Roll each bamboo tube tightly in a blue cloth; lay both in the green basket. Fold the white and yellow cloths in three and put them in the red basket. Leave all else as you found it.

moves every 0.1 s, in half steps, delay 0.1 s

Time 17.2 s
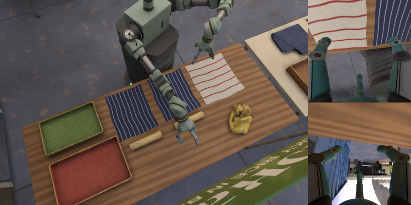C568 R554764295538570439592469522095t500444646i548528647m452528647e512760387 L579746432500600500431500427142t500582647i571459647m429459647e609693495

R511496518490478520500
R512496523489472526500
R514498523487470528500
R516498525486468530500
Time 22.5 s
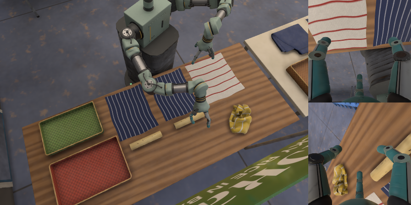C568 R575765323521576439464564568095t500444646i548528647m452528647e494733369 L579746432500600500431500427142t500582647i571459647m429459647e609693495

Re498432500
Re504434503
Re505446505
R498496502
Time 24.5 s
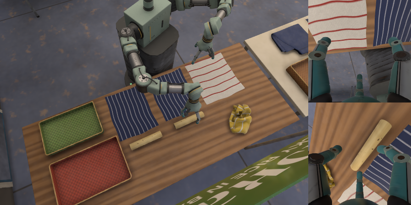C568 R562772334512594467460535585095t500444646i548528647m452528647e485717365 L579746432500600500431500427142t500582647i571459647m429459647e609693495

R486544512533502510500
R490546508533502510500
R495550505523500508500
R497556504513500505500
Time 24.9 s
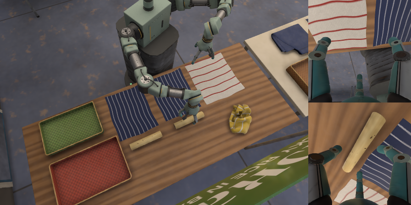C568 R559781336506599487459514590095t500444646i548528647m452528647e487721366 L578746432500600500431500427142t500582647i571459647m429459647e609693495

R500558500
R500558498e517532505
R501548496
R501540496
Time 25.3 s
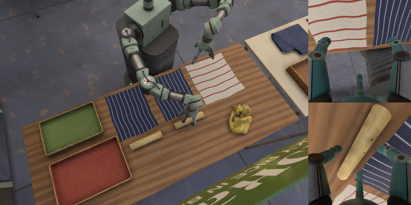C568 R559790336504599491459510591095t500444646i548528647m452528647e490726367 L578746432500600500431500427142t500582647i571459647m429459647e609693495

R500522498
hold
hold
hold
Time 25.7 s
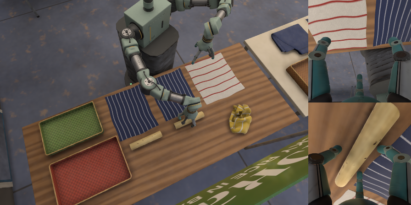C568 R559795335504599491459510591095t500444646i548528647m452528647e491729367 L578746432500600500431500427142t500582647i571459647m429459647e609693496

hold
Rt500506500i496498500m504498500
hold
Rt500505500i496497500m504498500
Rt500505500i496497500m504497500
Rt500505500i496497500m504497500
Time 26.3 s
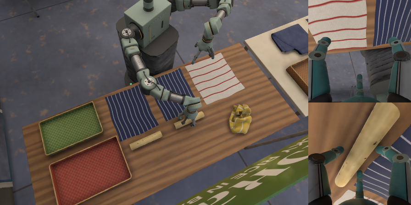C568 R559795335504599491459510591087t500449646i545526647m455526647e491729367 L578746432500600500431500427142t500582647i571459647m429459647e609693496

Rt500505500i496498500m504497500
Rt500505500i496498500m504498500
Rt500505500i496498500m504498500
Rt500505500i496498500m504498500
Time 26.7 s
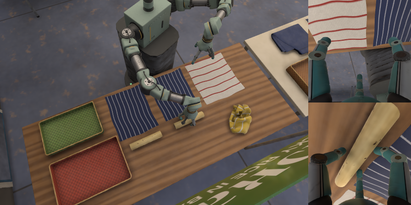C568 R559795335504599491459510591077t500455646i541523647m459523647e491729367 L578746432500600500431500427142t500582647i571459647m429459647e609693496

Rt500505500i496498500m504498500
Rt500505500i495498500m505498500
Rt500505500i496497500m505497500
Rt500505500i496497500m504497500
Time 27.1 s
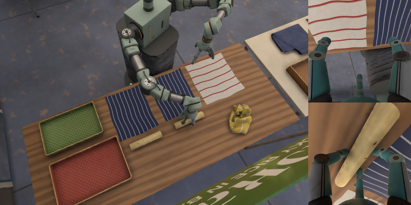C568 R559795335504599491459510591065t500462646i536521647m464521647e491729367 L578746432500600500431500427142t500582647i571459647m429459647e609693496

Rt500499500i495497500m504497500
Rt500499500m505497500
Ri495497500
Ri495497500m505497500
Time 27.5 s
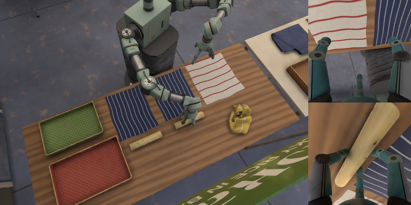C568 R559795336504599491459510591058t500462647i531519647m469519647e491729367 L578746432500600500431500427142t500582647i571459647m429459647e609693496

Ri495497500m505496500
Ri495496500m505496500
Ri495496499m505496499
Ri495496499m506496499
